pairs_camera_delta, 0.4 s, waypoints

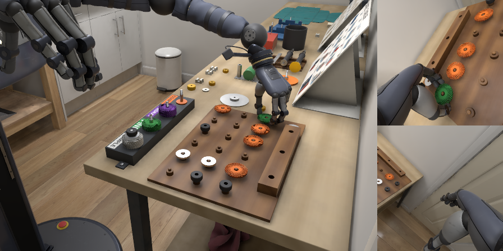R -169 -68 389, 1 86 51, 96 14 -24, 96, tips 15 -12 123, 21 106 124, 4 106 125, -13 107 122, -28 104 102. L 220 -27 907, 1 86 51, -50 -44 74, 45, tips 15 -16 124, 24 -75 126, 7 -75 125, -10 -40 66, -22 -39 59. Base. Camera 472, -1 -86 -51

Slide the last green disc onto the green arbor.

R: position x=+0 y=+0 z=+0 | L: position x=+0 y=-6 z=-4 grip=-16 thumb thumb_x=+1 thumb_y=-10 thumb_z=-1 index index_x=-1 index_y=+3 index_z=-1 middle middle_x=+0 middle_y=+2 middle_z=-1 ring ring_x=+0 ring_y=+0 ring_z=-3 little little_x=+1 little_y=+0 little_z=-3 | base forward=+0 left=+0 turn_left=+0.0
